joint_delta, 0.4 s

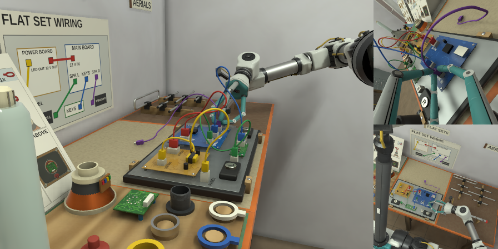R joints 80 89 -77 118 -36 50 -94, 503 -159 798, 11 86 -50, 11 -51 -85, 10, tips 0 -13 199, 15 1 202, -7 -1 198. Torso joints 117. Base. Camera 315 671 1042, 32 -90 -29, -94 -34 1

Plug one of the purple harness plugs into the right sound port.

R502499501500496502507490t500508500i489500497m502509503 B500500500
